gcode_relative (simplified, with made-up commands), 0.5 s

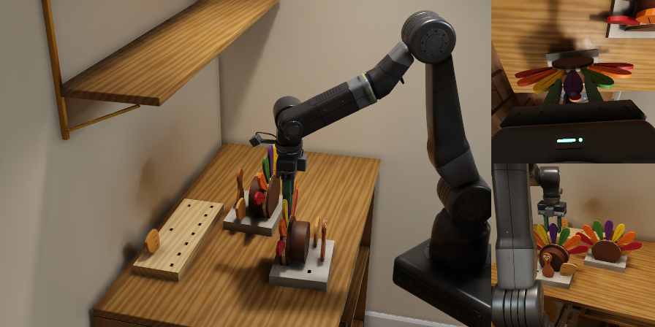R 379 311 220, 0 -1 -100, 62 -78 1, 43. Base. Camera -725 1341 1046, 70 -56 -44, -63 -77 -2

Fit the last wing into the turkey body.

G91 G1 X2.7 Y2.8 Z31.3
